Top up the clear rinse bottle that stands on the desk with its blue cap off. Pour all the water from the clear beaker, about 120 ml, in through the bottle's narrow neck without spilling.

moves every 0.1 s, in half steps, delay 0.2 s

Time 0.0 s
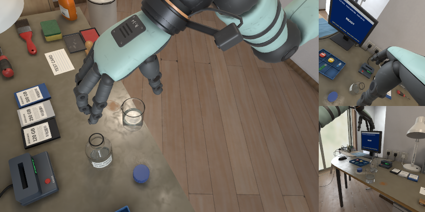C555 R495573304500600500412500452096t515488623i526605624m505606625r484606622l460602603e574573352

hold
R500506498496502499500
R499512494492508499500
R500526490484516499500
R495540491474526499500
R496550497469532501500
R493550503467536502500
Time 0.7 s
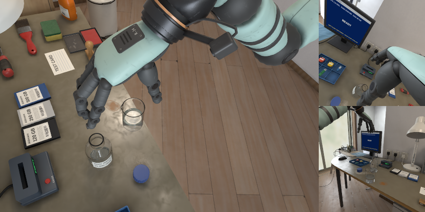C555 R495578302500600490408497460096t515488623i526605624m505606625r484606622l460602603e576575352

R494550511467538502500e548546515
R497550518469538505500
R500550524471538505500
R504552533471540503500
R508550534471540503500
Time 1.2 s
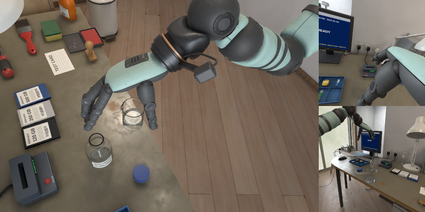C555 R494591303490592462401487496096t515488623i526605624m505606625r484606622l460602603e588587357

R514550537473542503500
R518550546475542504500
R524550551475542504500
R529550556477544504500
R534550559479544506500
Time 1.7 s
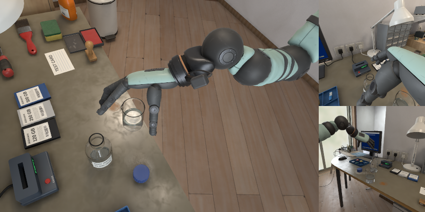C555 R496604314469579447408489538096t515488623i526605624m505606625r484606622l460602603e603598363

R542550564481544507500
R546550571481546507500
R550548574483546507500
R554548576484546509500
R550546574486542510500
